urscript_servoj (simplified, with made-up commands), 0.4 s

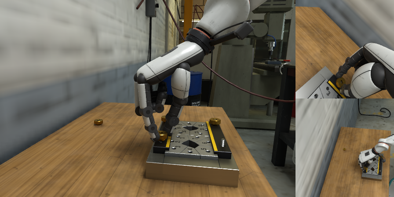R joints -14 -3 125 -3 22 -9, 571 150 78, 3 1 -100, 97 25 3, 2, tips 9 48 178, 38 79 179, 9 63 99, -14 58 88, -31 58 79. Torso joints 455. Base. Camera 520 618 243, 16 -97 -20, -99 -16 1
servoj([-0.2374, -0.0472, 2.1766, -0.0553, 0.3914, -0.1512])
rq_move(252)
set_thumb([0.009, 0.048, 0.178])
set_index([0.038, 0.079, 0.179])
set_middle([0.009, 0.063, 0.099])
set_ring([-0.014, 0.058, 0.088])
set_little([-0.031, 0.058, 0.079])
set_torso([0.455])
set_base([0.000, 0.000, 0.0000])

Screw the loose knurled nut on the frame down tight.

servoj([-0.2376, -0.0462, 2.1769, -0.0570, 0.3905, -0.1488])
rq_move(255)
set_thumb([0.027, 0.058, 0.174])
set_index([0.026, 0.071, 0.174])
set_ring([-0.014, 0.058, 0.087])
set_little([-0.030, 0.058, 0.079])
set_base([0.000, 0.000, 0.0002])
